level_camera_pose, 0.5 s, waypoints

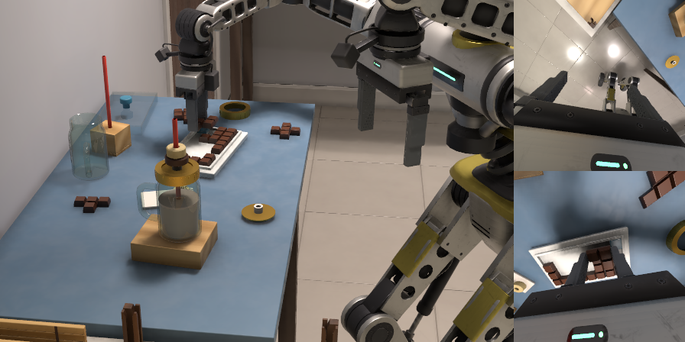R -127 709 1627, -1 100 0, 32 0 95, 42. L 173 466 1011, 0 100 0, -38 0 92, 110. Base. Camera 762, 0 45 89, 100 0 0
R468677657499600500532500595042 L543616503500600500462500592110 B500500500

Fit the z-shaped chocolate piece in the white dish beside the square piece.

R468681657499600500532500595040
